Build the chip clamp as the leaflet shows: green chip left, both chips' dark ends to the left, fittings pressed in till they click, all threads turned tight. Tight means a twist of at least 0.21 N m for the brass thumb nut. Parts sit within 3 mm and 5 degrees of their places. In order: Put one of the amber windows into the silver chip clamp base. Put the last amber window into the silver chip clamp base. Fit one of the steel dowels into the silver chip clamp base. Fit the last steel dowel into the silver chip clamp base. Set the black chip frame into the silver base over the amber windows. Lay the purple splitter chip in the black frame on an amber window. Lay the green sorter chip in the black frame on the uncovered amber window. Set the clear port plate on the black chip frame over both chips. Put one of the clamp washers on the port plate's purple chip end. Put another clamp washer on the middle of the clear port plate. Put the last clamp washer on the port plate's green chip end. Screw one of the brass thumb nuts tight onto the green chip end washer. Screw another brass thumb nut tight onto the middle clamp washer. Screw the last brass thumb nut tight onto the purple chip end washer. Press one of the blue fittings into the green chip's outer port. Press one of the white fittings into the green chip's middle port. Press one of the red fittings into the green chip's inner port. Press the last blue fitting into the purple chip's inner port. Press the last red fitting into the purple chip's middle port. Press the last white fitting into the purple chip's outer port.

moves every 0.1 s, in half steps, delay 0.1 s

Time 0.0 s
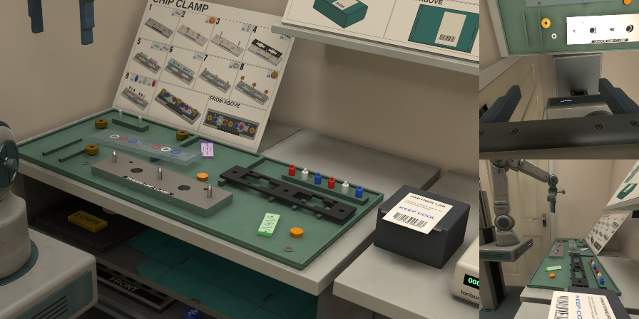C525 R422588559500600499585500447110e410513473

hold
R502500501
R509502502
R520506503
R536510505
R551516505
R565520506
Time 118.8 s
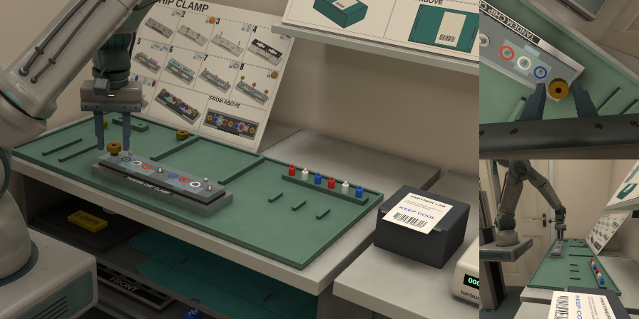C525 R443644566500600500400500494037e470540496

R500500500500500500463
hold
hold
R498500499
R498500499499528502500
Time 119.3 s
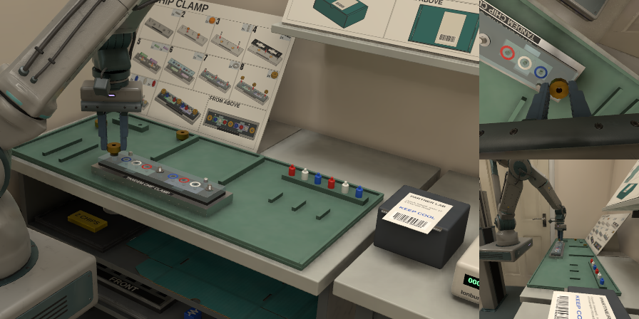C525 R443644566501600500400501494026e470540496

R498500499499574502500e475480504
R498500499500610500500
R498500499500622500500
R498500499500622500500
R498500499500622500500
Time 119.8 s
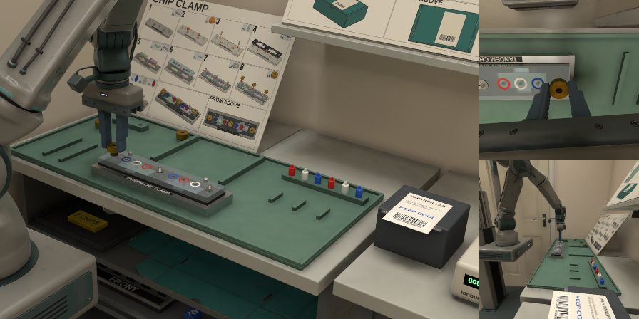C525 R443644566500600500419500559025e462534497

R498500499500622500500
R498500499500622500500
R500500500500622500500
R500500500500624500500
R500502500500624500500e464488511
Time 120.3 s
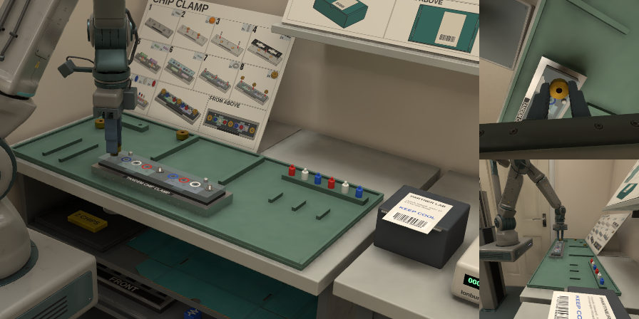C525 R442644566500600500518500598025e448527500

R500502500500622500500
R500502500500622500500
R500502500500622500500
R500502500500622500500
R500502500500622500500
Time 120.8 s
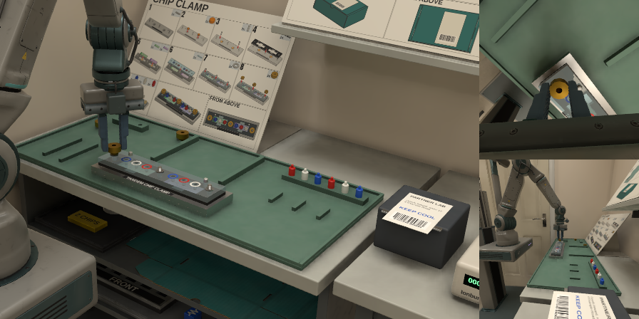C525 R442644566500600500596500526025e438524503

R500502500502622501500
R500502500502622501500
R500502500500622500500
R500502500500622500500
R500502500502622501500
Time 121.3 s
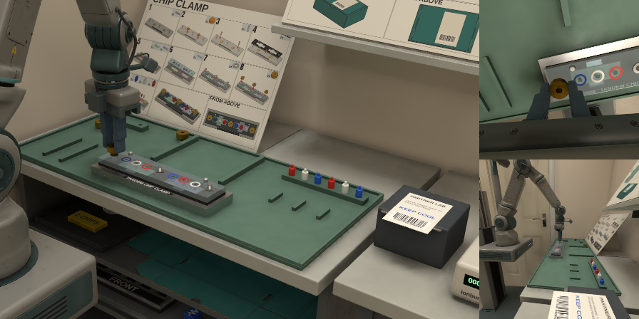C525 R442644566500600500566500425025e430522506

R500502500502624501500e482498507
R500502500502624501500
R500502500502622501500
R500502500502622501500
R500502500502622501500
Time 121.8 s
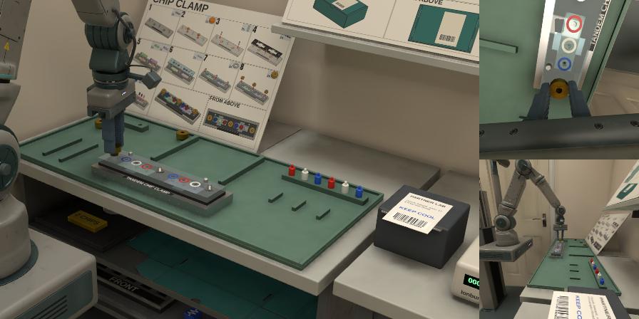C525 R442644566500600500471500404025e424522508

R500502500500622500500
R500502500500622500500
R500502500500596500500
R500502500500548500500
hold
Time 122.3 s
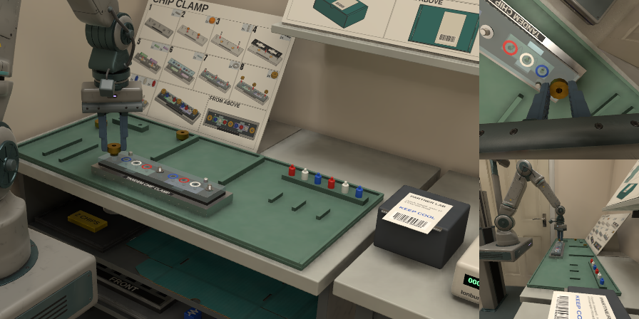C525 R442645566500600500401500489025e418522510

hold
R500502500500498500512
hold
hold
hold
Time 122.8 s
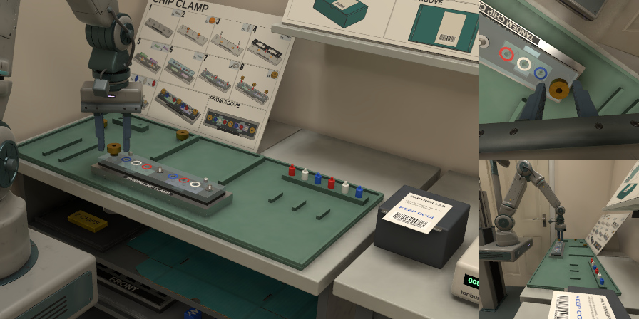C525 R442645566500600500400500495037e417522510

R500500500501492498500
R500500500500452500500
R501500498500410500500
R503500500500388500500e528498489
R500498500500384500500
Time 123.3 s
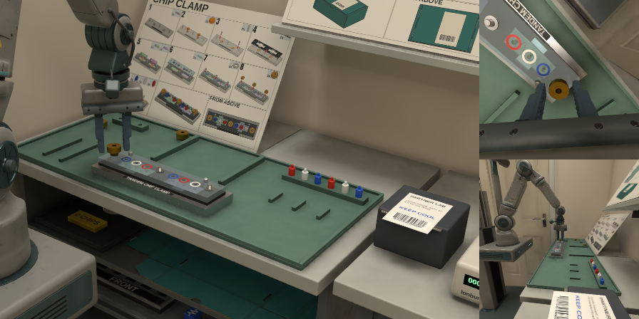C525 R442645566500600500407500462037e419522510

R500498500500384500500
R500500500500384500500
R500500500500384500500
R500500500498384499500
R500500500498384499500
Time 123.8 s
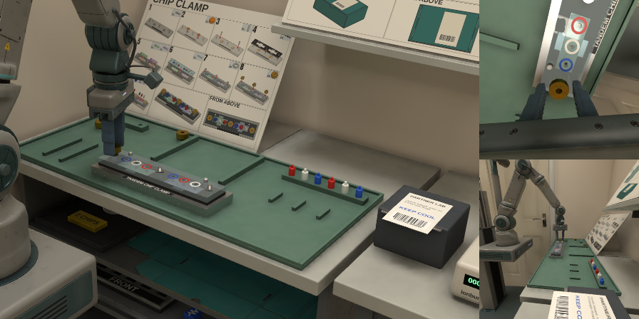C525 R442645566500600500488500401037e426522507

R500500500500384500500
R500500500500384500500
R501500498500384500500
R500500500500382500500e533504490
R500500500500382500500
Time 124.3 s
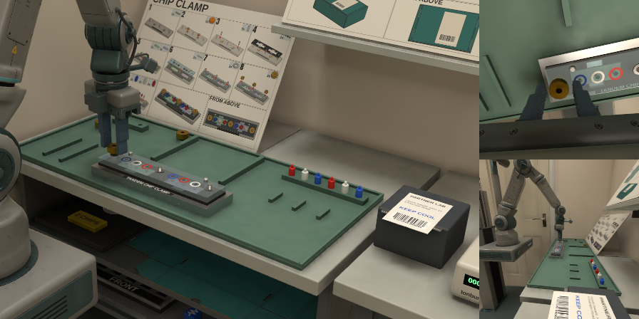C525 R442645566500600500575500434037e431522505

R501500498498384499500
R500500500498384499500
R500500500500384500500
R500500500500384500500
R500500500500384500500
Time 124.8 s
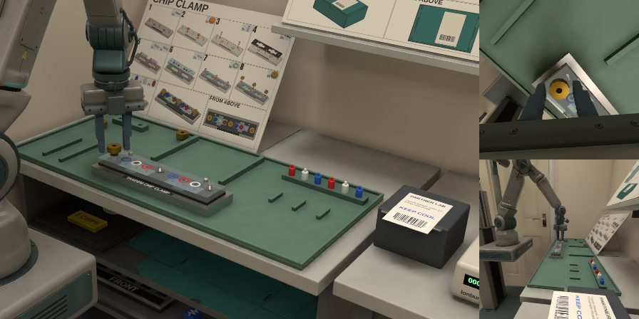C525 R442645566500600500590500544037e440524503

R500500500500384500500e544514488
R500500500500384500500
R500500500500384500500
R500500500500384500500
R500500500500384500500
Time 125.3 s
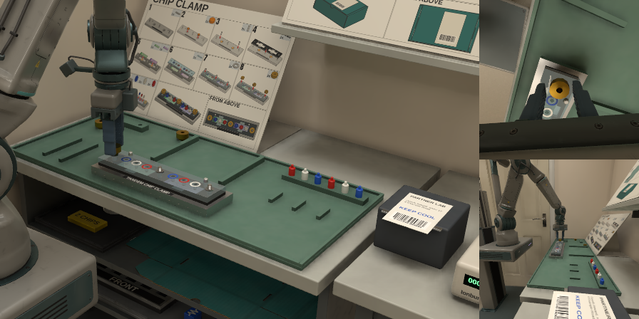C525 R443644566500600500505500600037e450527500

R500500500500384500500
R500500500500384500500
R500500500500384500500
R500500500500384500500
R498500499502384501500
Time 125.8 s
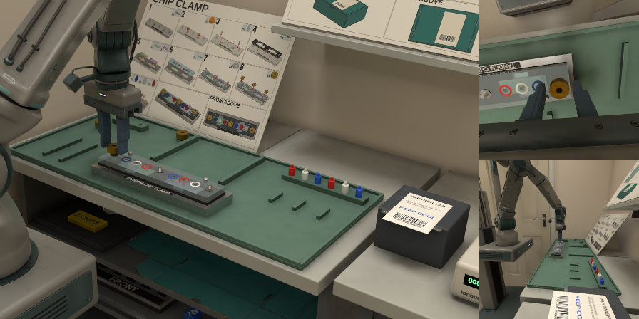C525 R443644566500600500415500553037e463534497

R500500500502392501500e554542488
R500500500500430500500
hold
hold
hold
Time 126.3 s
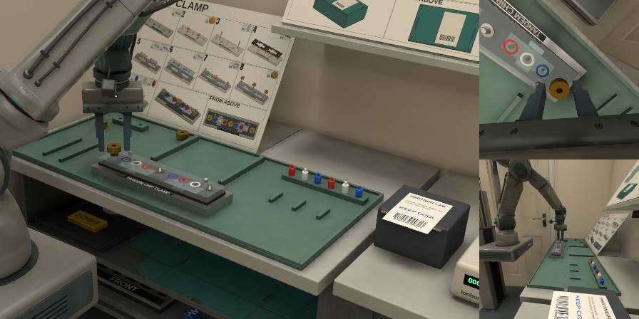C525 R443644566500600500402500482037e473542495

R501500498500500500463
hold
hold
hold
R500500500500508500500
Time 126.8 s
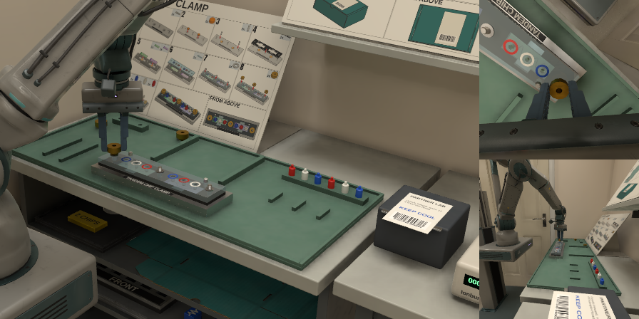C525 R443644566500600500402500482026e473542495

R500500500500548500500
R500500500500592500500
R500500500500614500500
R500500500500620500500
R500500500500620500500
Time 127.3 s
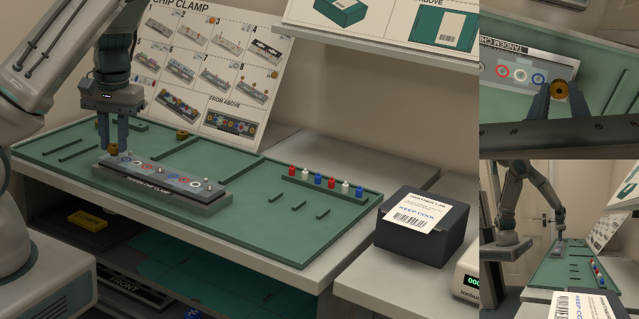C525 R443644566500600500407500536025e465536497

R500500500500618500500
R501500498500618500500
R501500498500620500500
R501500498500620500500
R501500498499618502500e463486510
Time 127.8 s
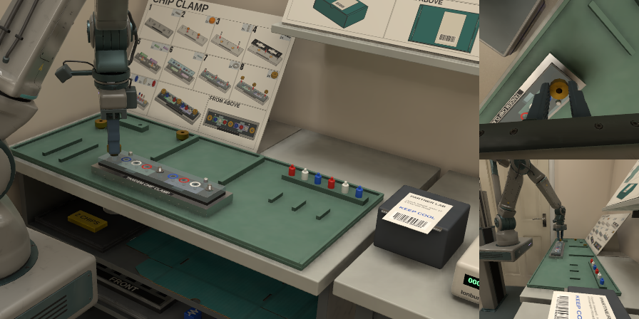C525 R442644566500600501490499599025e451528500

R501500498499618502500
R501500498500618500500
R501500498498618499500
R501500498499620502500
R501500498499620502500
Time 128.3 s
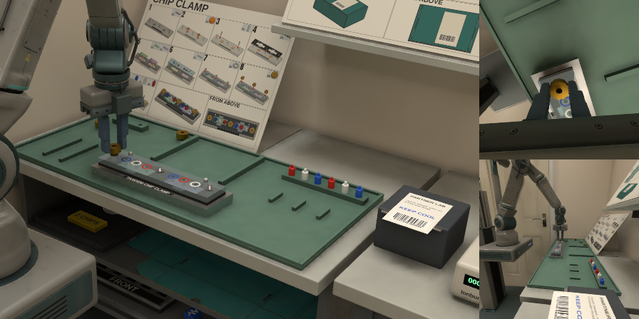C525 R442645566500600501577500564025e441524503

R501500498500618500500
R501500498499618502500
R500500497499618502500e480496507
R500500497500618500500
R500500497500618500500
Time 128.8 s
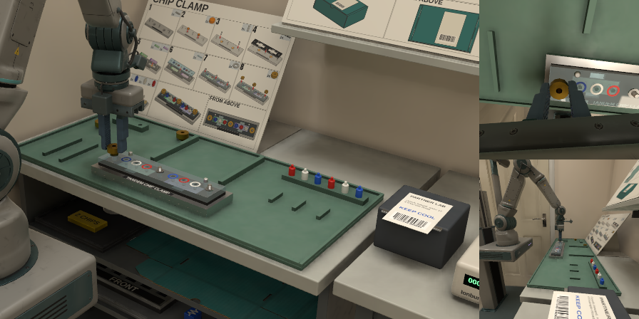C525 R442645566500600500588500452025e433523505

R500500497500620500500
R500500497502620501500
R500500497502618501500
R498500499502618501500
R498500499502618501500
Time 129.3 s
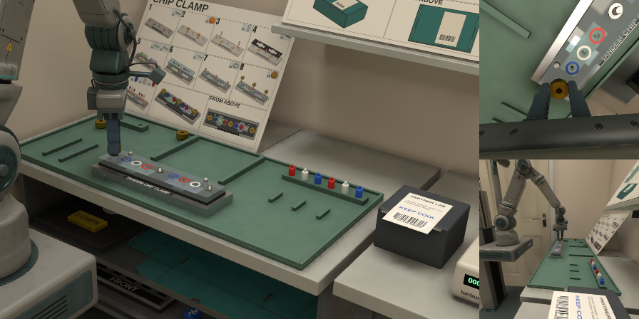C525 R442645566500600500498500400025e426522507

R498500499502618501500
R498500499502618501500e484500505
R498500499502620501500
R498500499500620500500
R498500499500610500500
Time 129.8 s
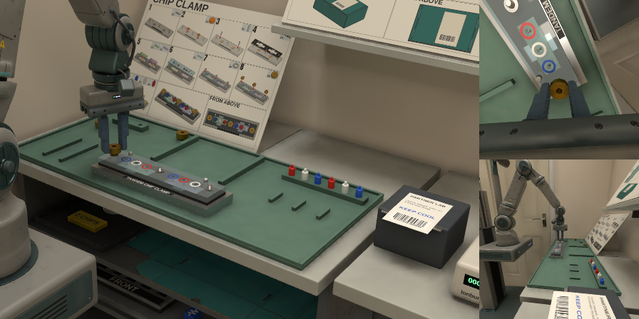C525 R442645566500600500410500455025e420522509

R498500499500572500500
hold
hold
hold
R500500500500504500511
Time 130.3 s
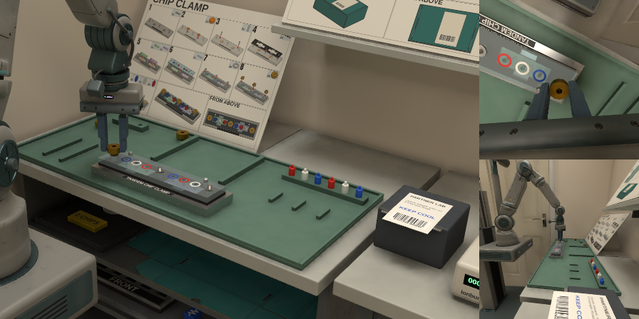C525 R442645566500600500400500505025e417522510

hold
hold
hold
hold
hold
R499480502500496500500
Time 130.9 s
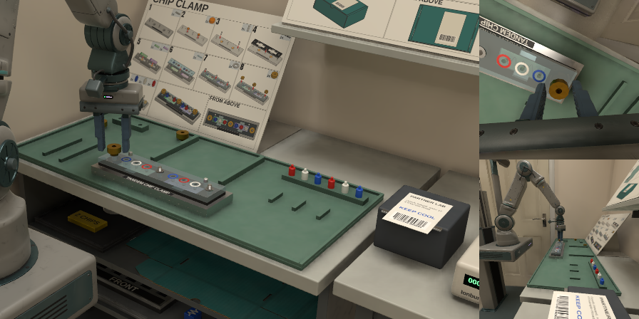C525 R442645566500600500400500507036e417522510

R497462508500486500503
R492466524500458500500
R489486542500428500500
R485498556500406500500
R482500561500394500500
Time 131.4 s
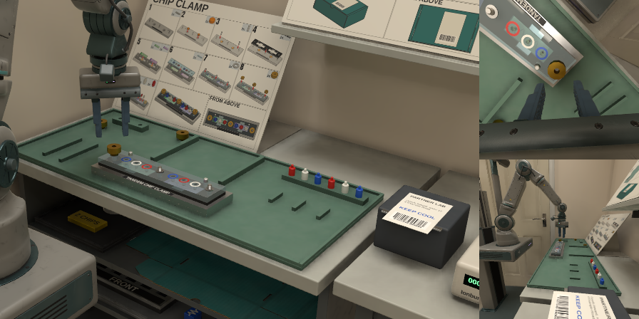C525 R440639572500600500405500469039e417521509

R479498564500388500500
R481500566498386499500
R479500564498388499500e529526534
R479500564500388500500e532526534
R482500564500388500500
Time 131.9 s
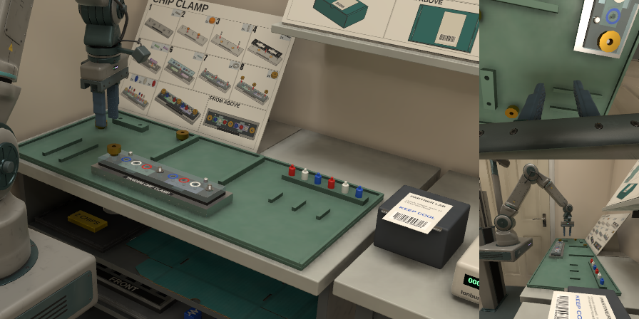C525 R435639587500600500467500406039e422527518

R479500564500388500500
R479502564500388500500
R481500566500388500500
R481500566500388500500
R479502564500388500500
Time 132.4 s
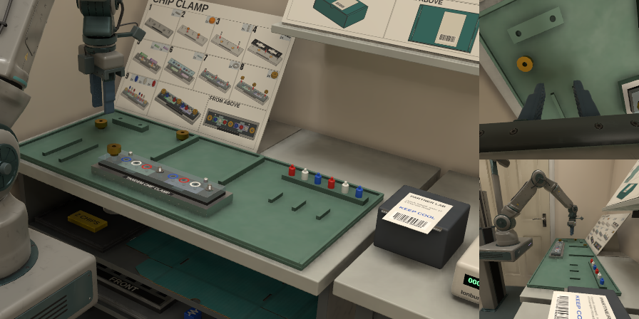C525 R430639604500600500564500423039e429536528

R481510558500396500500
R483520552500408500500
R489534534500438500500
R495544516500468500500
R496532505
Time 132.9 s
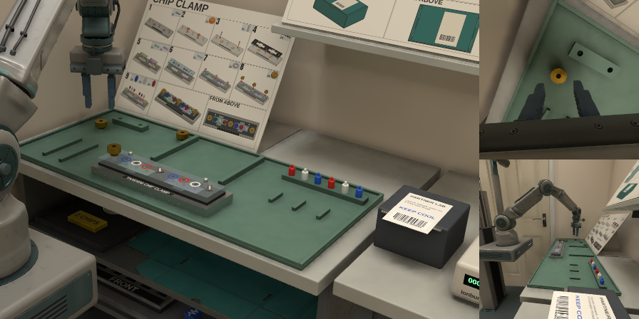C525 R426644619500600499600500500039e434548539

R499516502
hold
hold
hold
R500512500
R502526501
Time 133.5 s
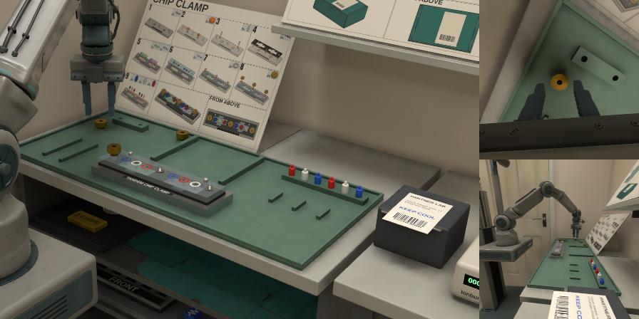C525 R425648619500600500600500502039e435550541

R502532501
R500526500
R501516498
R501506498
hold
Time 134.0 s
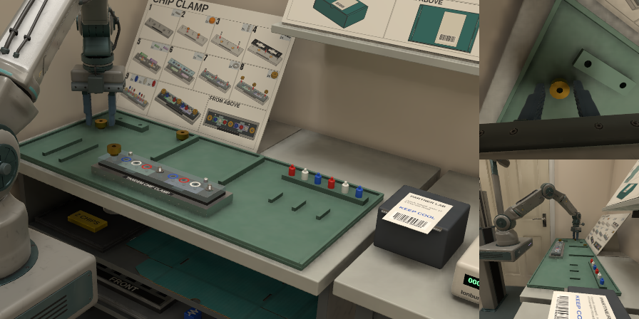C525 R426654619500600500600500502039e435553543

R500498500502502501481
R500500500
R500500500500500500500
hold
hold
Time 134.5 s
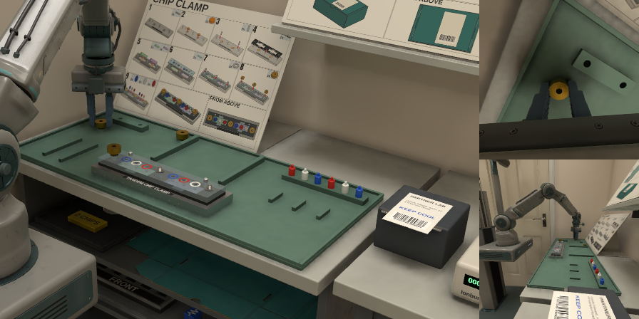C525 R426654619500600500600500501025e435552543

hold
R500472500e507492490
R501444498500498500500
R505428494500492500500
R510434483500480500500
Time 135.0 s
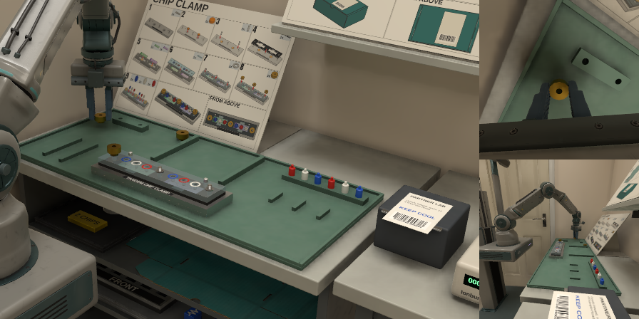C525 R426648619500600500600500502025e436551541

R523458460500452500500
R538480436500422500500
R547494420499402502500
R550498413498392499500
R553500409498388499500
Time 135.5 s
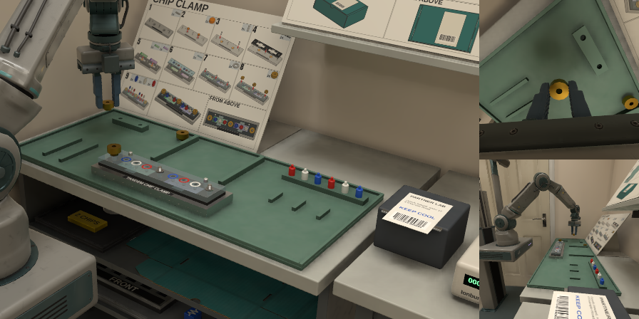C525 R433639607499600500585500552025e443541528

R553500409500388500500e559480424
R553500409499388502500e559484421
R553500409500386500500e553488419
R551500408498386499500e549492417
R551500408498386499500e549496414
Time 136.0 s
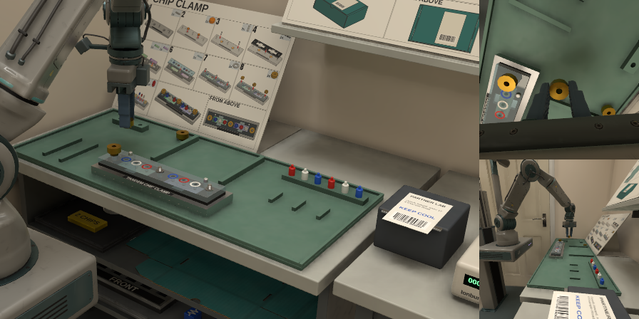C525 R447639583500600501499499600025e458535508

R553500409500386500500e550502410
R551500411500388500500e549508407
R550500413499390502500
R548502419499398502500
R537508438500422500500
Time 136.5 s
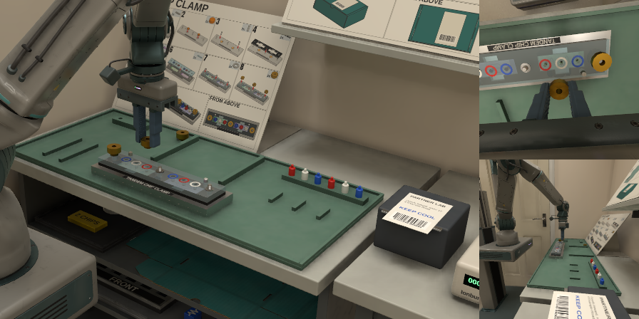C525 R461639559500600500414500551025e471536483

R523514460500448500500
R509514482500472500500
R505510494
hold
hold
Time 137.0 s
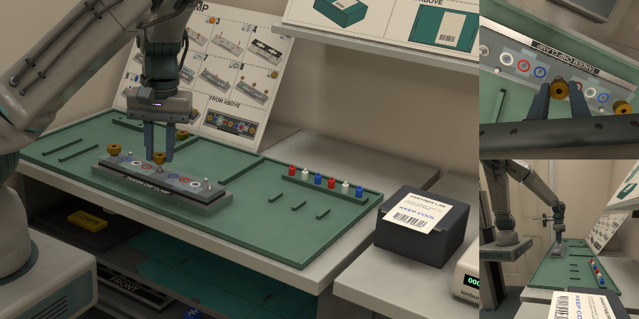C525 R467641549500600500401500510025e477540473

hold
R500504500498500499500
R498508499
R498510499
R500508500
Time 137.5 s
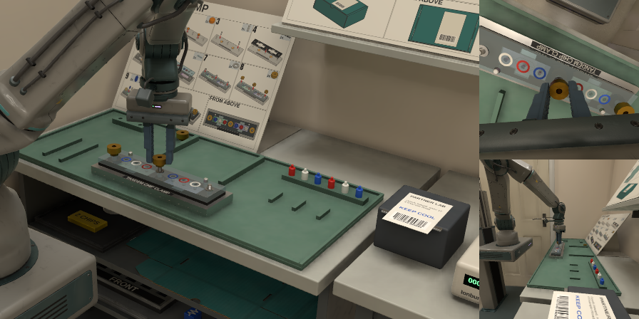C525 R467643549500600500401500510025e477541474

hold
hold
R499500502
hold
R499500502500508500500
R500500500500550500500
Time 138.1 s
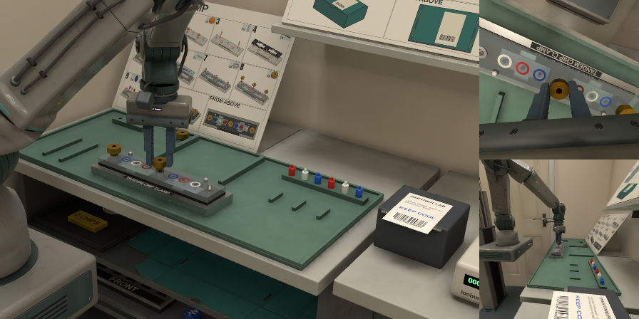C525 R467644549500600499401500510025e477541474

R500500500500594500500
R500500500500616500500
R500500500500622500500
R500500500500622500500
R501500498500620500500e455472524
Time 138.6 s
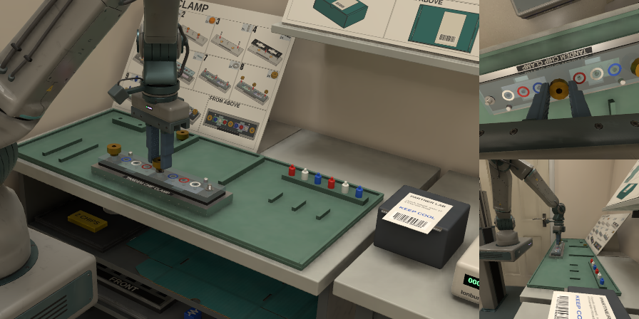C525 R467644549500600500437500578025e467533479

R501500498498620499500
R501500498498622499500
R501500498500622500500
R501500498500622500500
R501500498500622500500
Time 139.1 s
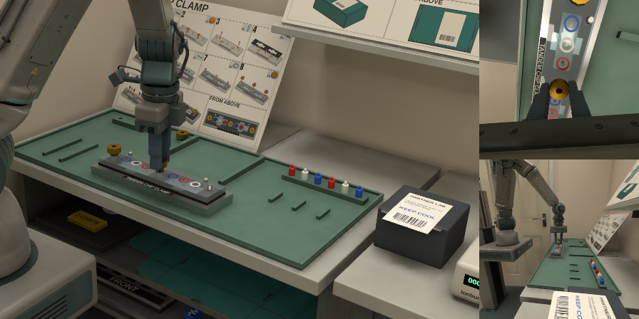C525 R467644549499600500542500591025e455526485

R501500498500620500500
R501500498499620502500
R500500497499622502500e474494515
R500500497500622500500
R498500499500620500500
